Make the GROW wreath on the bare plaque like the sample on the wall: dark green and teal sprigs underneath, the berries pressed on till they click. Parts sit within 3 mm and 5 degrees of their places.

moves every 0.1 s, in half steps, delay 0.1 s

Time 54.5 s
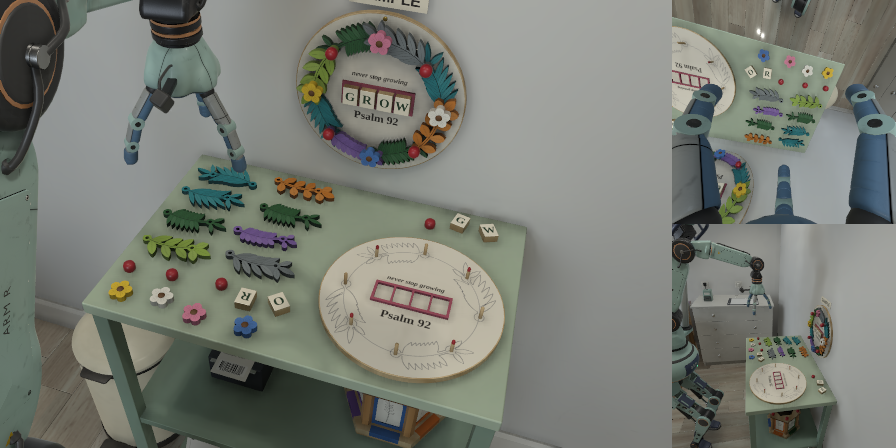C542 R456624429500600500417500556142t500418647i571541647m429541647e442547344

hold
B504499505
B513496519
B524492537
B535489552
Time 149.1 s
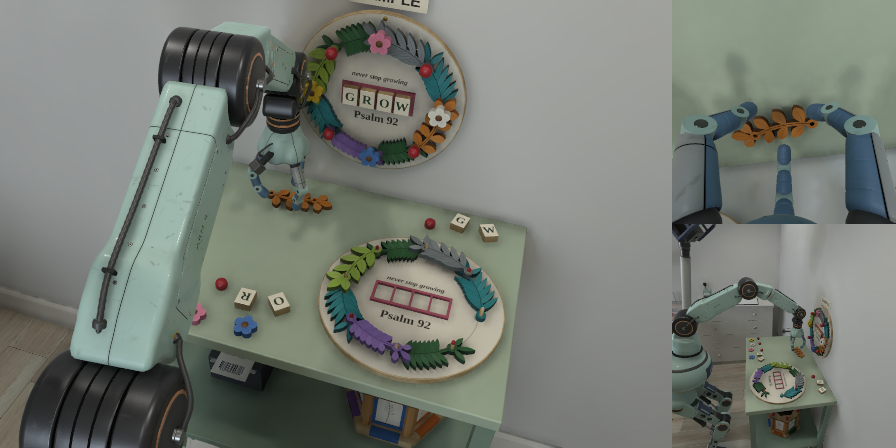C542 R483692487500600500447500585059t500458647i531518646m468518646e470589411

R498500512500508500500t500503500i504502501m497502501
R499502511
R500502509502504501500i505503501
R499502506502504501500
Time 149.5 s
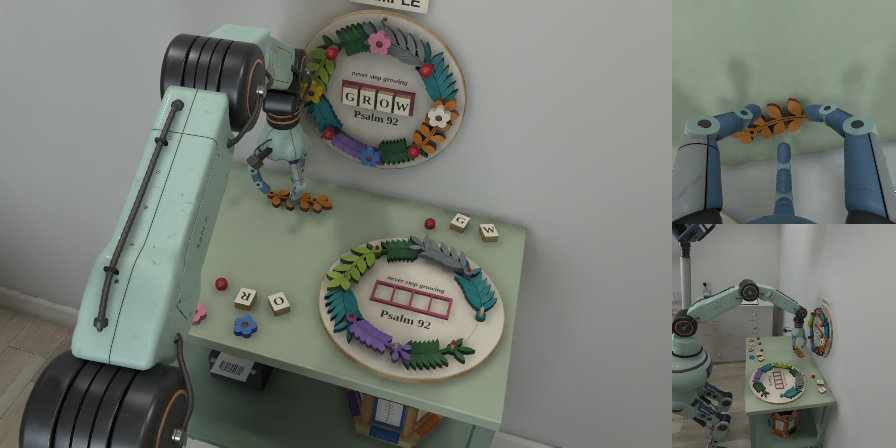C542 R482692490500600500451500587058t500462646i532518647m468518647e469592412

R500502504500504500500
R500502504
R499502506500502500500
R499502506500504500500
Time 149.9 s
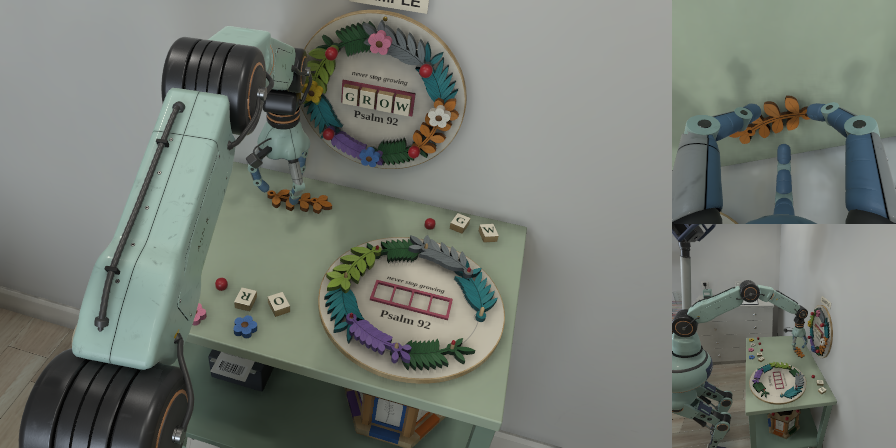C542 R482692491500600500453500588060t500462647i533519647m467519647e469593413

R500502504500504500500
R500502504
R500500504500502500500
R499500502
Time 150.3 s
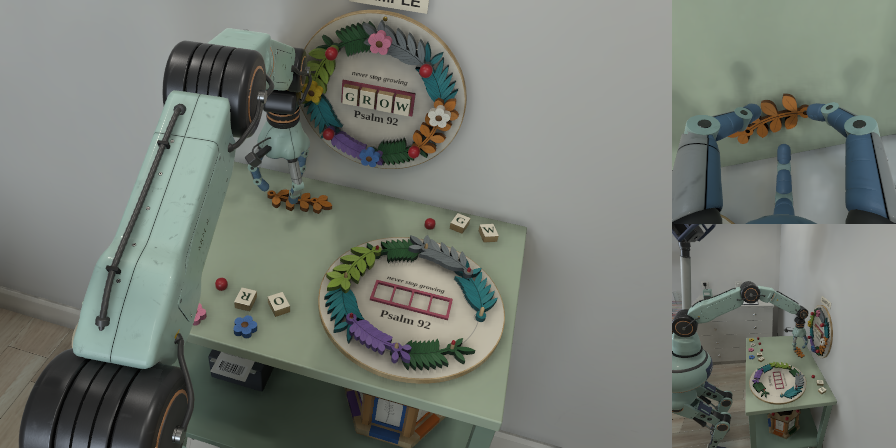C542 R482693492500600500455500589060t500462647i533519647m467519647e469595413

hold
hold
R502506497501492498500
R503512490501484498500
R502516488500480500500
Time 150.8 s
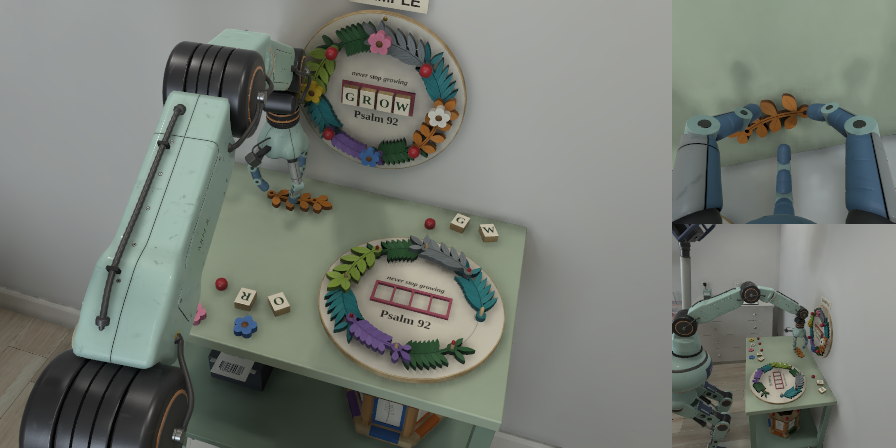C542 R482693492500600500453500588060t500462647i533519647m467519647e469595413

R501520489500480500500
R499524493500486500500
R499522497
R500514500
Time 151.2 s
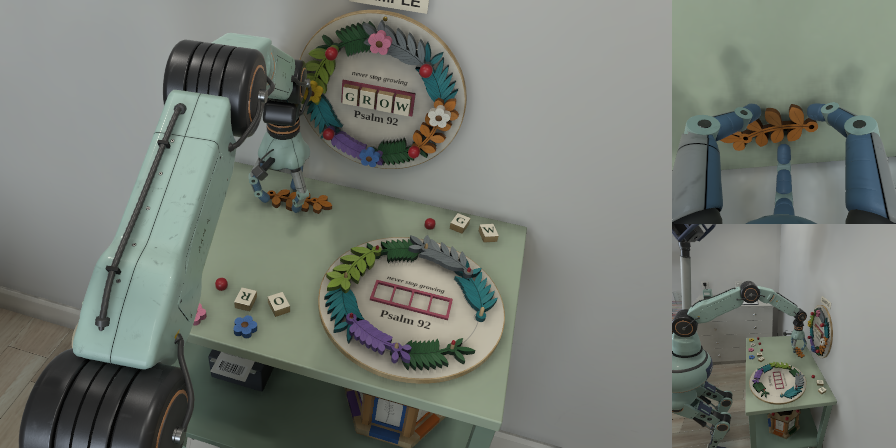C542 R482698489500600500442500581060t500462647i533519647m467519647e470595413

hold
hold
Rt500505500i491495500m505497500
hold
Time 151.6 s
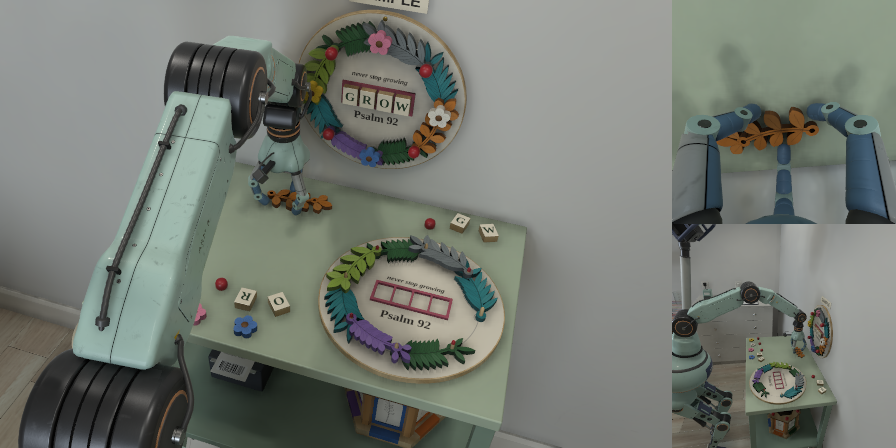C542 R482699489500600501442500581060t500462647i533519646m467519647e470595413

Rt500505500i494497500
Rt500505500i496498500m505497500
Rt500502500i498500500m502499500
Rt500504498i494497498m506496498
Rt500507497i489494496m510494496
Rt500508497i488493496m511493496
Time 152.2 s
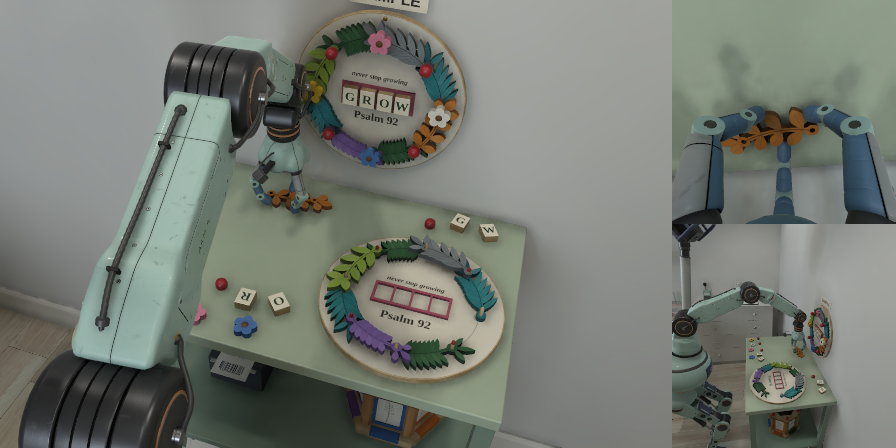C542 R482699489500600501442500581050t500467646i528516646m471517647e470595413

Ri489494497m510494497
Rm509495497
Ri490494497
hold
R501504498
R501502498
R503492499500500500500
R503478499
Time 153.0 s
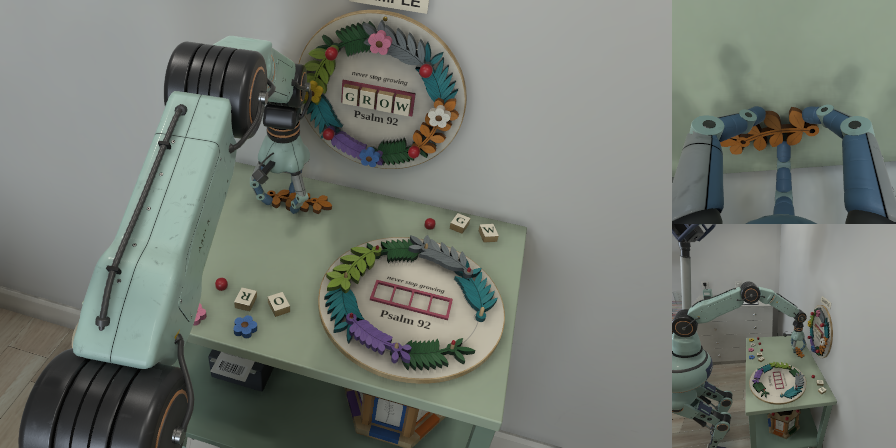C542 R482699489500600500442500581048t500468646i527516646m472516646e470595413

R513466485500494500500
R533462461500486500500
R554462441500480500500
R562470430498474499500
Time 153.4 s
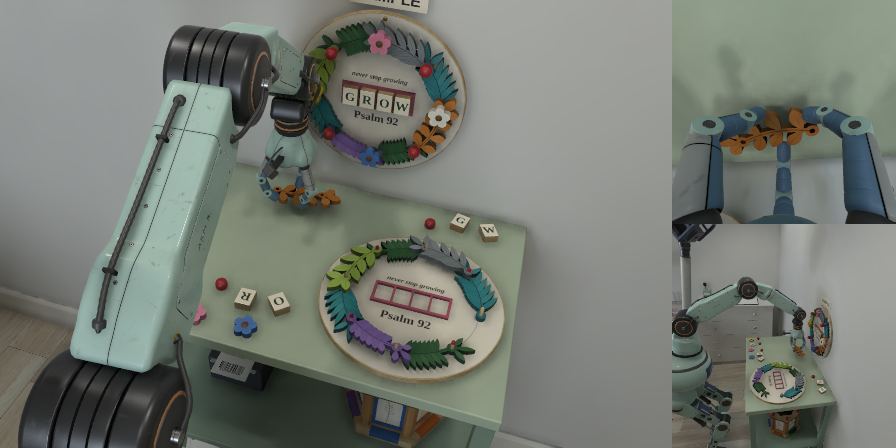C542 R488691484500600501436499577048t500468646i527516646m472516646e471588410

R567478425498472499500i490493497m510496497
R568484424498472499500
R569486422498472499500
R572486421498472499500
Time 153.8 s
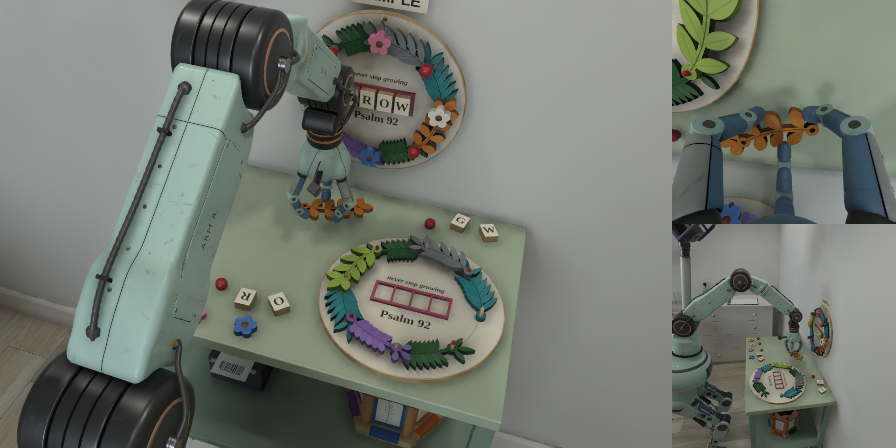C542 R503687467500600500421500561048t500468646i528515646m472517646e477576400

R571488423500472500500
R569492422500470500500
R570494420498470499500
R569494422498472499500
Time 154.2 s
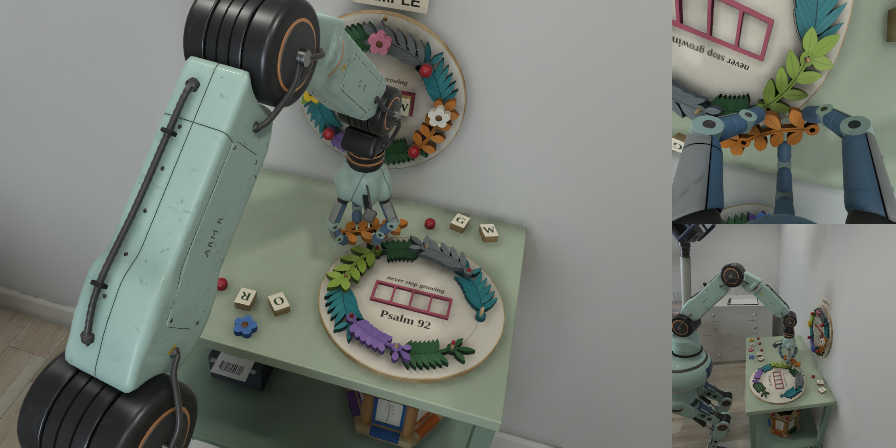C542 R519684449500600501409499542048t500468646i528515646m472517646e483569390

R568494424498472499500
R570496420498470499500
R572498421498470499500
R572498421498472499500
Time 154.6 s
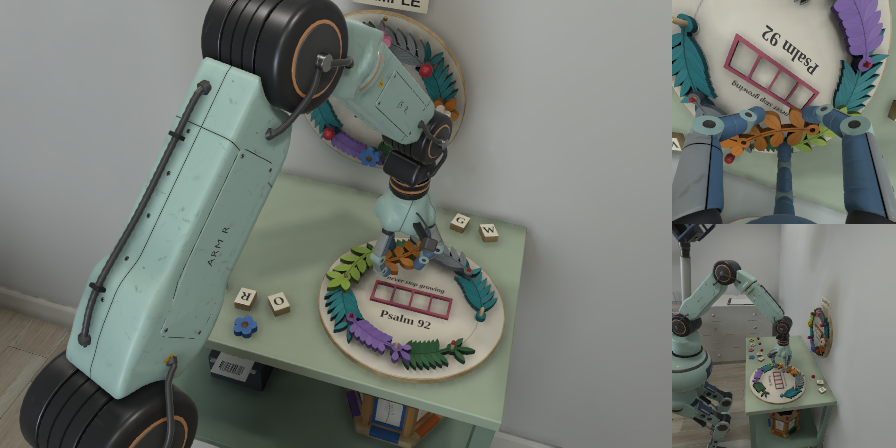C542 R534684432500600501402500521048t500468646i528515646m472517646e489565383

R569500422498472499500
R569504422498470499500
R567506425498472499500i490493497m508495498
R564510431500474500500
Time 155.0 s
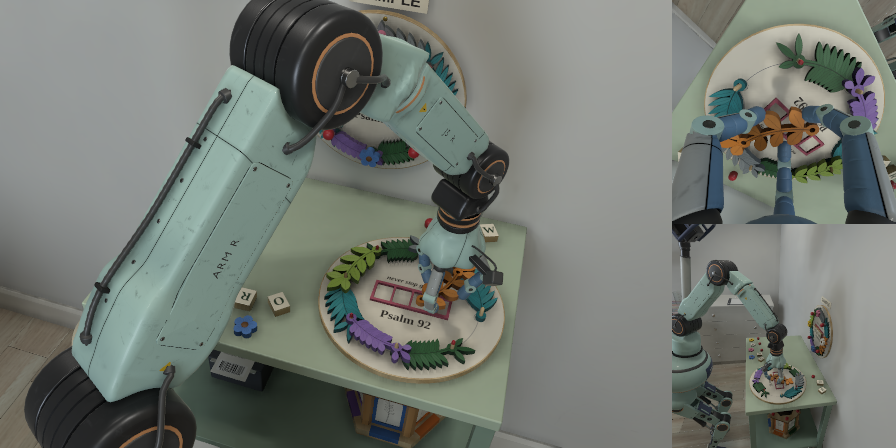C542 R550684415500600500400500499048t500468646i528515646m472517646e496564376

R549514445500480500500
R530518467498488499500
R514516483498494499500
hold
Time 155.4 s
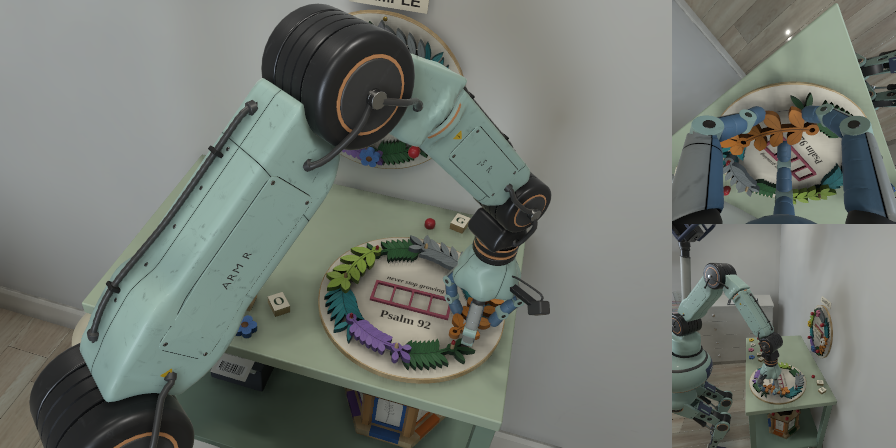C542 R559687405499600500401499486048t500468646i528515646m472516646e503566372

hold
hold
R500502500501502498500
R500504500501504498500
